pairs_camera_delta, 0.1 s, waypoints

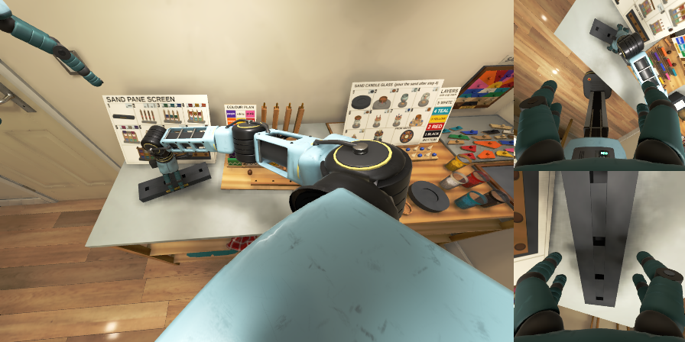R -346 18 710, -18 51 84, 41 82 -41, 102, tips 19 -59 131, 19 59 131, -19 59 131, -19 -59 131. L -328 -123 261, 0 57 82, 66 -62 43, 112, tips 19 66 131, 19 -66 131, -19 -66 131, -19 66 131. Base. Head -49 55. Camera 660, 0 -57 -82

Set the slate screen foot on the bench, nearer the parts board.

R: position x=-4 y=+13 z=+18 rotation rx=+0.0 ry=-0.6 rz=-0.2 grip=-1 thumb thumb_x=+0 thumb_y=+1 thumb_z=+0 index index_x=+0 index_y=+0 index_z=+0 middle middle_x=+0 middle_y=+0 middle_z=+0 ring ring_x=+0 ring_y=+0 ring_z=+0 | L: position x=+0 y=+0 z=+0 rotation rx=+0.1 ry=+0.0 rz=+0.0 | base forward=+0 left=-1 turn_left=+0.1 | head pan=+0.3 tilt=-0.5
